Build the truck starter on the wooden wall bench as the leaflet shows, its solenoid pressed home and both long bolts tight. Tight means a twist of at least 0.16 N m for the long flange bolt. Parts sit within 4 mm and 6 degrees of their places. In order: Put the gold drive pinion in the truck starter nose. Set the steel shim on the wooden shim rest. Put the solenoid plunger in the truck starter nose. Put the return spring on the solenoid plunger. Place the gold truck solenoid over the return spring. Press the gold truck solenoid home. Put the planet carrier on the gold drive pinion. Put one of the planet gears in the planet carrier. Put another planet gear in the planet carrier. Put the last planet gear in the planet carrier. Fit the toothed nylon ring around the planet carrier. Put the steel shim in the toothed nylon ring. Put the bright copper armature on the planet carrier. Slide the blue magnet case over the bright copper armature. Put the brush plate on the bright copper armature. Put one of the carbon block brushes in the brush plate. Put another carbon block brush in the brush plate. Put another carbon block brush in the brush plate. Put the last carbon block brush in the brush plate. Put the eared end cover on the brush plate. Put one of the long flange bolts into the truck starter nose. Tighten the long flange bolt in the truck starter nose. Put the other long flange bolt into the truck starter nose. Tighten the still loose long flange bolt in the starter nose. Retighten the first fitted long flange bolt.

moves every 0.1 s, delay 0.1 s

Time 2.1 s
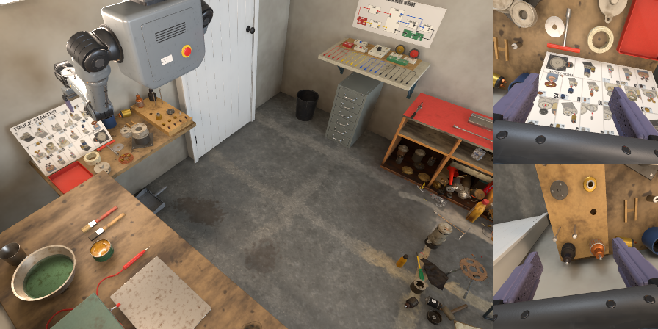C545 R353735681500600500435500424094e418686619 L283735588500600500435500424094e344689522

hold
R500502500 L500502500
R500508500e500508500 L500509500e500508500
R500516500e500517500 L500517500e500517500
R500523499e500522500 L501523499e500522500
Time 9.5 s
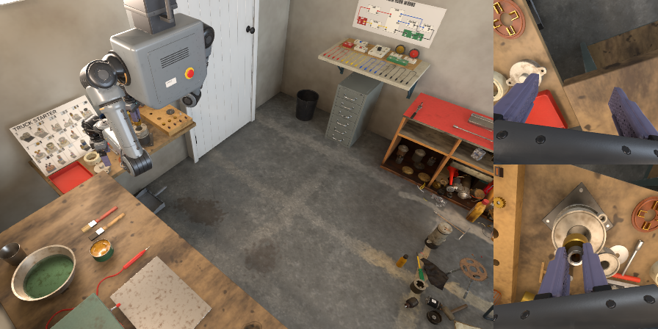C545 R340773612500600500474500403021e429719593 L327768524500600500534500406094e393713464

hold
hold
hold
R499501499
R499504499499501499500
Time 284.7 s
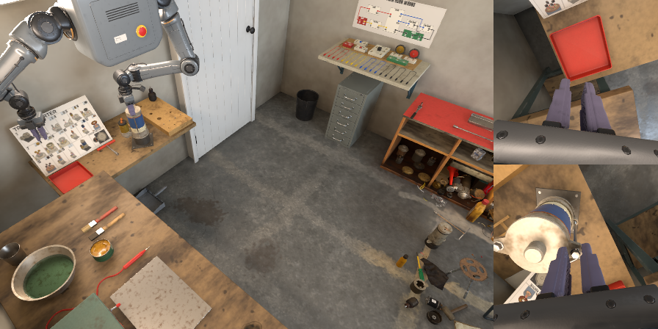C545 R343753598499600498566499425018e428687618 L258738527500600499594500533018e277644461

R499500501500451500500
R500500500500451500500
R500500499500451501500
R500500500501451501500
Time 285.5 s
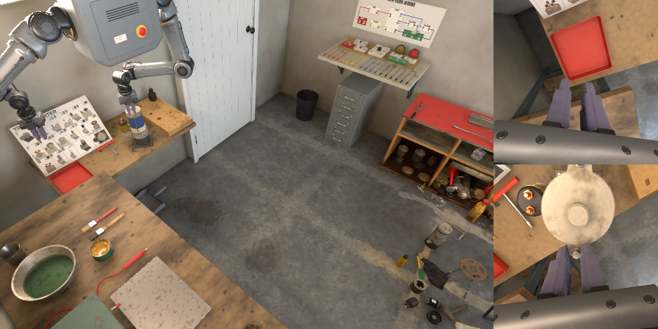C545 R343753599499600498578502562018e422689615 L258738527500600499594500533018e277644461

R500500500500450501500e500500499
R500500499500454501500e500499499
R500500500500472500500
R500500500500490500500
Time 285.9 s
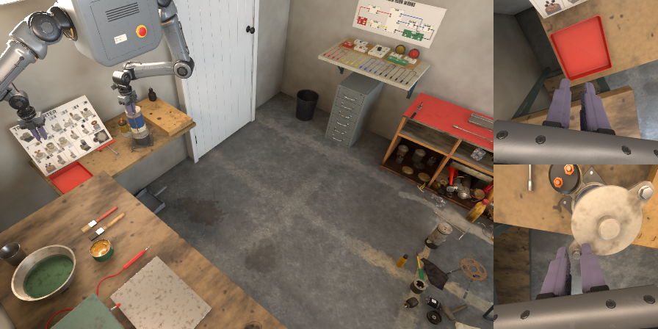C545 R343753599500600498527502596018e421689614 L258738527500600499594500533018e277644461

hold
hold
R500499501501499500500
R500499502502498500482
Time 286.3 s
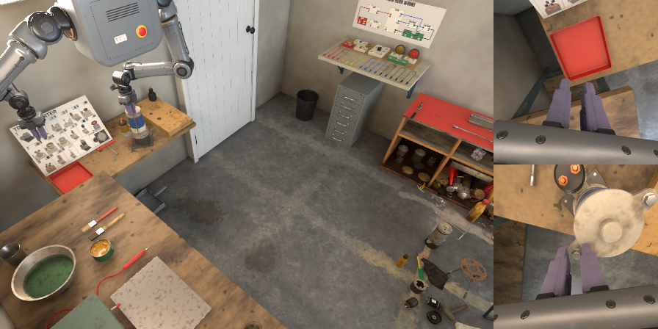C545 R343753599500600498525502597018e421689614 L258738527500600499594500533018e277644461

R500500501502498500500
hold
hold
hold
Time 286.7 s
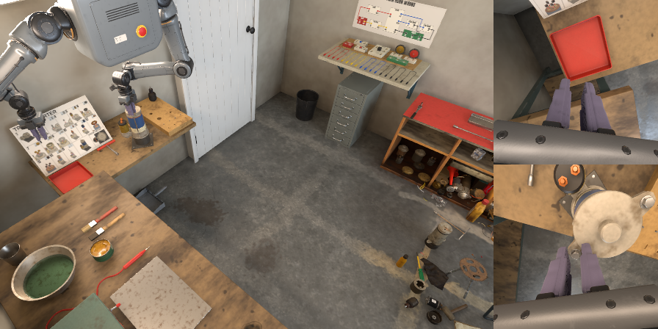C545 R343752599500600500523500597011e421689616 L258738527500600499594500533018e277644461

hold
R500500500500504500500
R500500500500523500500
R500500500500543500500
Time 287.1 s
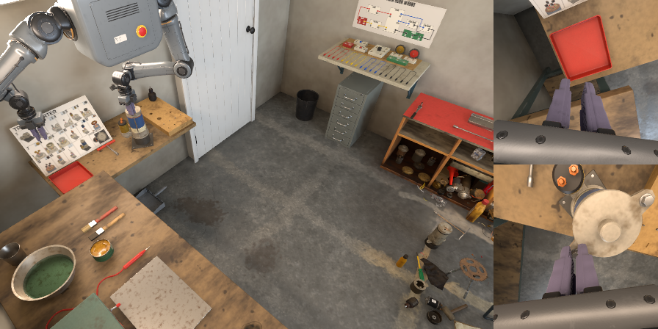C545 R343752599500600500538500593009e422689616 L258738527500600499594500533018e277644461

R500500500500551500500
R500500500500553500500
R500500500500553500500
R500500500500553500500
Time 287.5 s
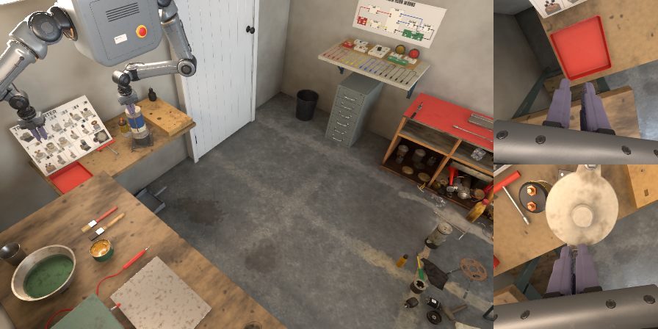C545 R343753599500600500588500547009e425688618 L258738527500600499594500533018e277644461

R500500500500553500500
R500500500500553500500
R499500500500553500500
R499500500500553500500
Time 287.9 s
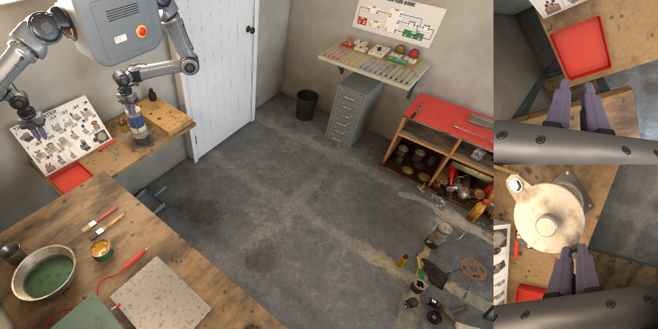C545 R343753599500600500595500468009e428687620 L258738527500600499594500533018e277644461

R499500500500552500500
R499500500500553500500
R499500500500553501500
R499500500500553501500
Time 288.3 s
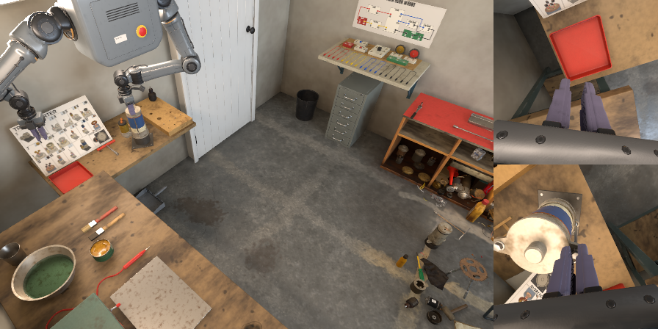C545 R343753599500600500542500409009e429687622 L258738527500600499594500533018e277644461

R499499500500553500500
R499499500500553500500
R499499501500553501500
R499499501500553501500
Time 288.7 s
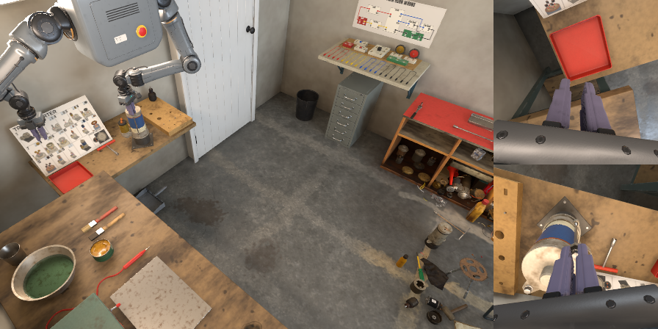C545 R343753599500600500453500412009e429687624 L258738527500600499594500533018e277644461

R499499501500553500500
R499499501500553500500
R499499501500553500500
R499499501500552500500
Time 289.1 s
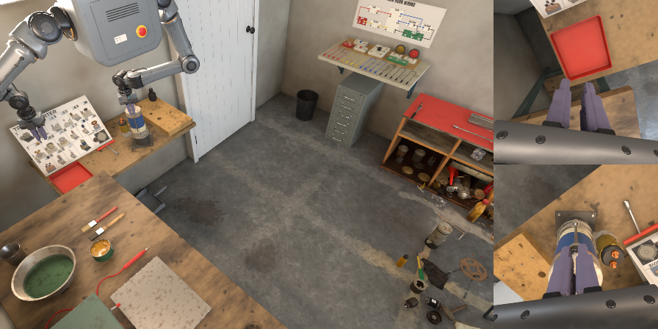C545 R343753599500600500404500474009e426688624 L258738527500600499594500533018e277644461

R499499501501552500500
R499499501501553500500
R499499501500553500500
R500499501500553500500
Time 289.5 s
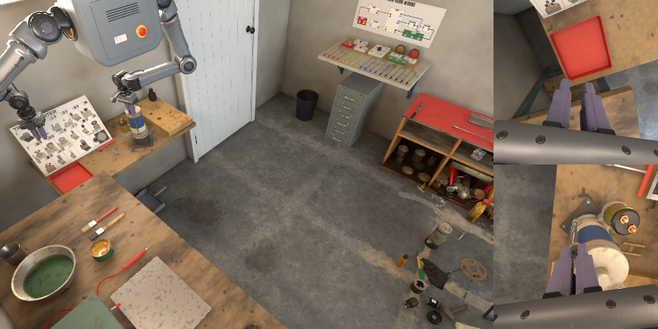C545 R343753599500600500414500552009e421689624 L258738527500600499594500533018e277644461

R500499501500553500500
R500499501500553500500e496500500
R500499501500553500500e501499501
R500499501500550500500e499500502
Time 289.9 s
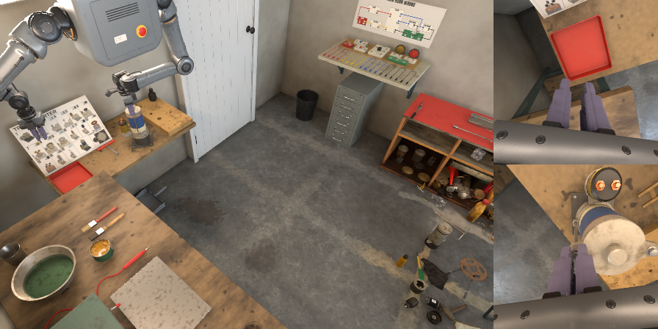C545 R343753599500600500469500595009e418689624 L258738527500600499594500533018e277644461

R500499501501530500500
R500499501501510500500
hold
hold
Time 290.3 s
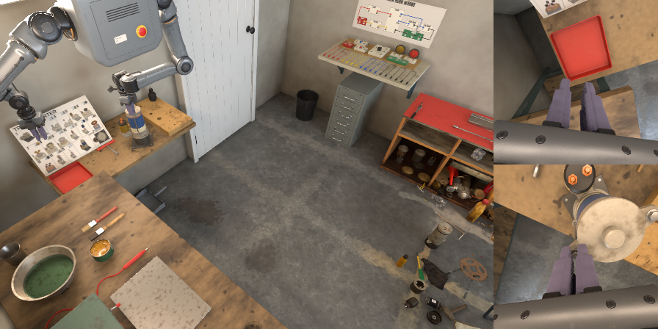C545 R343753599500600500506500600009e418690624 L258738527500600499594500533018e277644461

R500499501500499500510
R500499501500500500509
hold
hold
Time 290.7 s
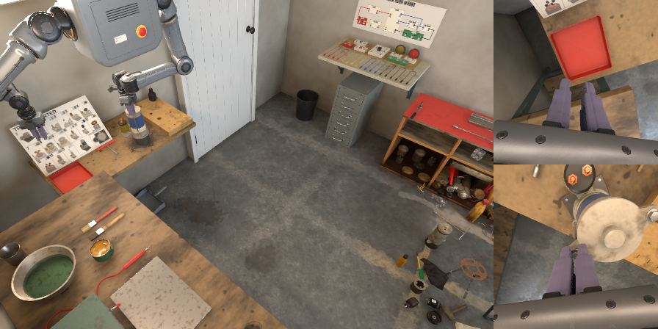C545 R343753599500600500507500600009e418690624 L258738527500600499594500533018e277644461

hold
hold
hold
hold
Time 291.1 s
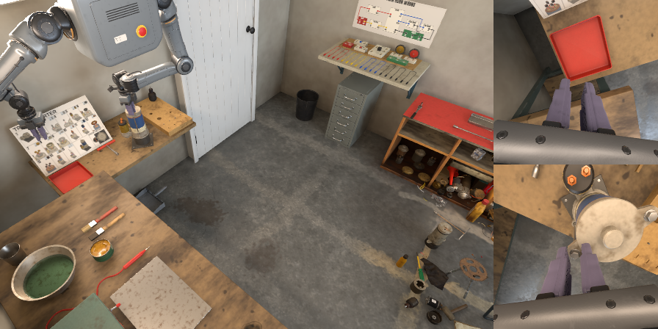C545 R343752599500600500506500600018e418690625 L258738528500600499594500533018e277644461

R500500499500487500500
R500500500500466500500
R501500500500452500500
R501500500500448500500
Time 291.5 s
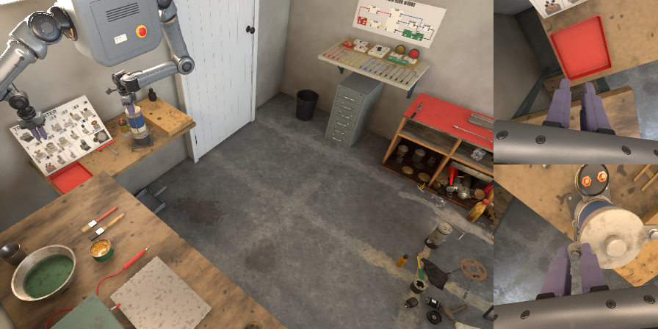C545 R343752599500600500473500596018e419689625 L258738527500600499594500533018e277644461

R500500500500448500500
R500500500500448500500
R500500500500448500500
R500500500499448500500
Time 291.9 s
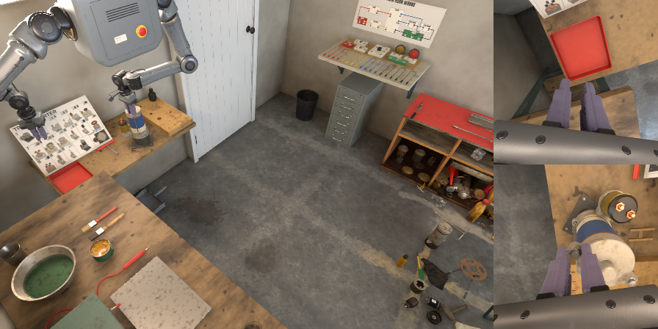C545 R343752599500600501407500538018e425688625 L258738527500600499594500533018e277644461

R500500500499448500500
R500500500500448500500
R500500500500448500500
R499499500500447500500
